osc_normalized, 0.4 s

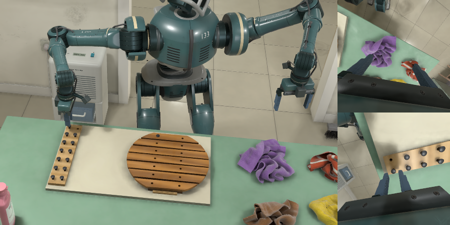R 241 -499 852, 0 0 -100, 97 -25 0, 27. L 437 338 1018, 0 0 -100, 0 100 0, 110. Base. Camera 1766 -457 2218, -73 18 -66, 18 98 6

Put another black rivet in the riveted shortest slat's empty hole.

[-0.006, 0.002, -0.046, 0.000, 0.000, 0.000, 0.51, 0.000, 0.000, 0.000, 0.000, 0.000, 0.000, -1.00, 0.000, 0.000, 0.000]
